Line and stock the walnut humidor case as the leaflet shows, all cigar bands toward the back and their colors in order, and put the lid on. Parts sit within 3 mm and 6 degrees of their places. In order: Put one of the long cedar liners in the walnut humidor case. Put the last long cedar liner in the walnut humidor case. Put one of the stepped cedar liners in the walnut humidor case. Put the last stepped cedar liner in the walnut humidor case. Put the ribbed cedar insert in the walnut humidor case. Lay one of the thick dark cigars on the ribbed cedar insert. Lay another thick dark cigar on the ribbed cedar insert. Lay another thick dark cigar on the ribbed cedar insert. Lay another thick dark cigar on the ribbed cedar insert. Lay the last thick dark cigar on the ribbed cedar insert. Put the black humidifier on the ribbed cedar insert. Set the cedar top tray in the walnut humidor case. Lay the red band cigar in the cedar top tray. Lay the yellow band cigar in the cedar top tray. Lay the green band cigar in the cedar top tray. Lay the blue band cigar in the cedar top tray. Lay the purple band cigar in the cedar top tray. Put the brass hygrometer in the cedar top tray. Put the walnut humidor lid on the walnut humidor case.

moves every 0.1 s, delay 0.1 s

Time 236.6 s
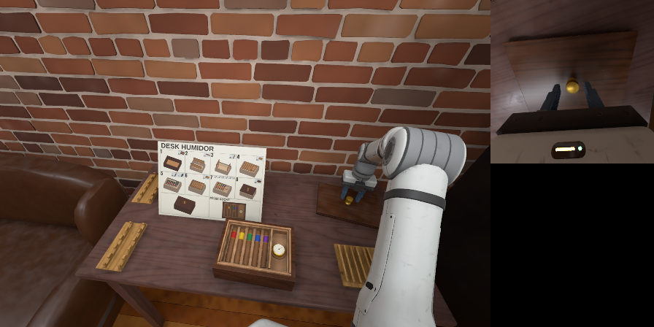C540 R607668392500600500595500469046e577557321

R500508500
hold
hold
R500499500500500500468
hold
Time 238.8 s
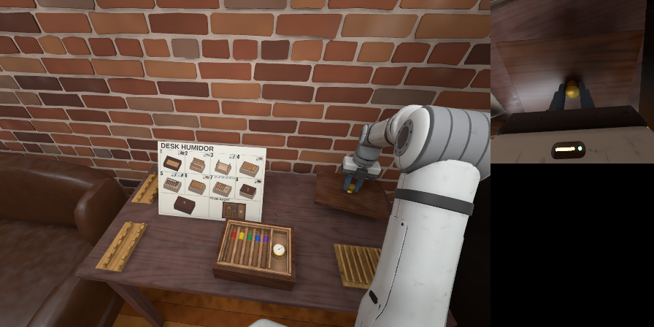C540 R595645383500600500595500470025e567540307

R455500467500498500500
R455499466499498501500
R456499466499498501500
R456499466500498500500
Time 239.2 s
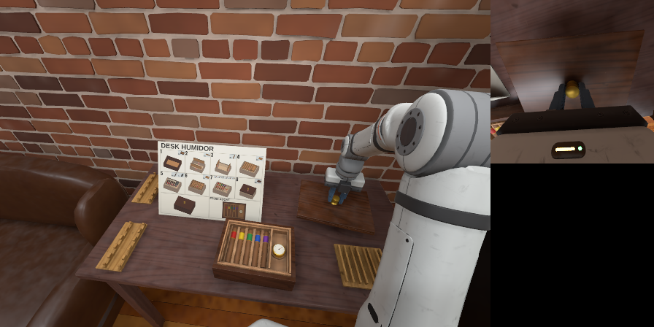C540 R576645369500600500596500473025e557531296

R455500467500498500500
R454500468499498501500
R454500469499498501500
R452499472500498500500
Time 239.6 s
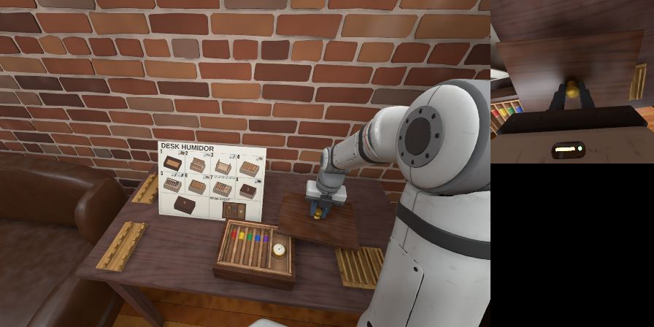C540 R556646354500600500597500476025e548525285

R450499477500497500500
R447500483
R446500489500498501500
R446500495500497501500
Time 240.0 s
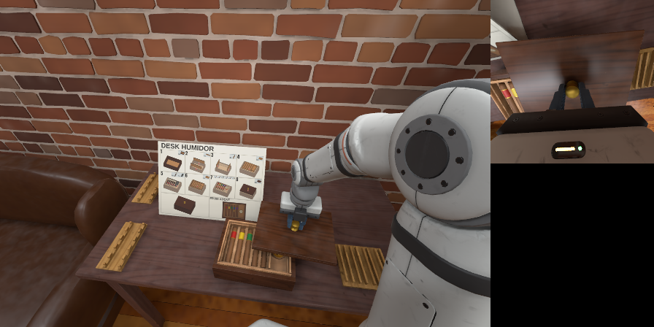C540 R535646344501600500598499479025e541522278

R449500500500497501500
R459500503
R470500504500498500500
R481499504
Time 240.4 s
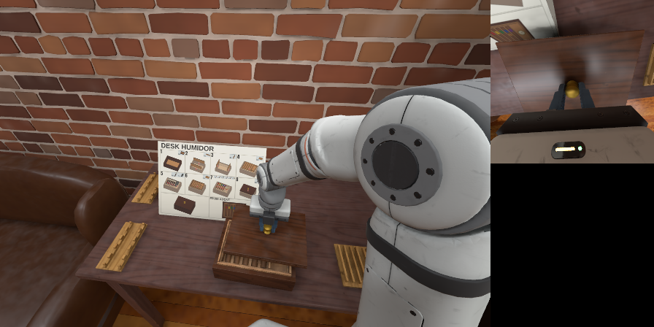C540 R514647343500600500598500482025e534523279

R490499503
R496498502
hold
hold
